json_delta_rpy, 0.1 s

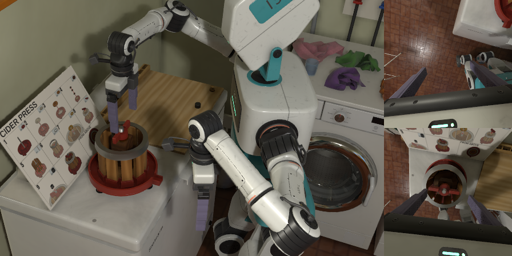R 483 -38 255, 0 0 -100, -39 -92 0, 120. L 270 340 259, 0 0 -100, 0 -100 0, 128. Base. Camera 377 1271 1243, -6 -78 -62, -100 5 5

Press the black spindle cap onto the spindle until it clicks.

{"right": {"position": {"x": -12.4, "y": -19.7, "z": 0.9}, "rotation": {"roll": 0.0, "pitch": -0.1, "yaw": 1.9}}}
